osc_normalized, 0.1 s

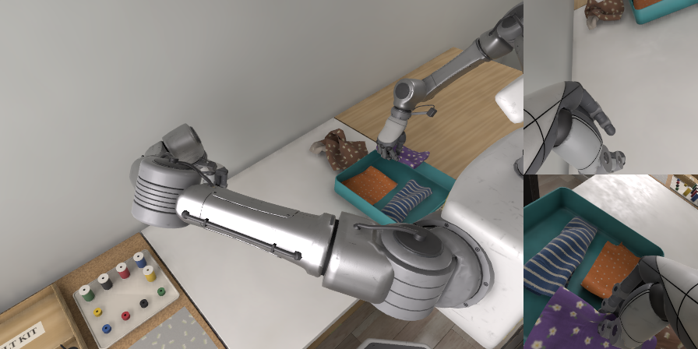R 501 -384 877, -9 -26 -96, 0 96 -26, 0, tips 16 35 133, 25 50 134, 5 50 135, -11 51 131. L 673 227 957, -20 29 -94, -32 88 34, 14, tips 15 -29 134, 16 -72 136, 7 -47 80, -11 -44 71. Base. Camera -22 549 1783, 58 -41 -70, -62 -79 -5

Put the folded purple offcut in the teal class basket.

[-0.003, 0.029, -0.030, -0.016, 0.000, 0.001, 1.00, 0.000, 0.000, 0.000, 0.000, 0.000, 0.000, 0.000, 0.000, 0.000, 0.000, 0.000, 0.000, 0.000, 0.000, 0.000, 0.000, 0.000, 0.000, 0.74, 0.000, 0.000, 0.000, 0.000, 0.000, 0.000, 0.000, 0.000, 0.000, 0.000, 0.000, 0.000, 0.000, 0.000, 0.000]
